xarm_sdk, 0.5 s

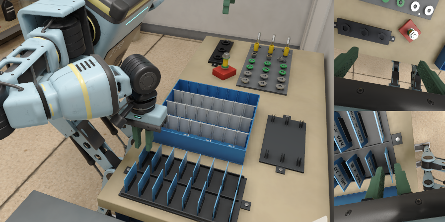R 343 -362 72, -1 0 -100, -100 0 1, 20. L 419 261 245, -1 0 -100, 0 -100 0, 110. Base. Camera 605 -908 631, -27 75 -60, 94 34 0
right.set_servo_cartesian([342.6, -362.1, 71.5, 179.6, -0.2, -90.3])
right.set_gripper_position(153)
left.set_servo_cartesian([419.4, 260.5, 245.1, -179.9, 0.4, 0.1])
left.set_gripper_position(850)
base.move(0.0, 0.0, 0.0)

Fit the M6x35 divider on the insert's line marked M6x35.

right.set_servo_cartesian([342.3, -361.4, 49.1, 179.7, -0.2, -90.2])
left.set_servo_cartesian([419.5, 260.4, 245.1, -179.8, 0.4, 0.1])
base.move(0.1, 0.0, 0.0)
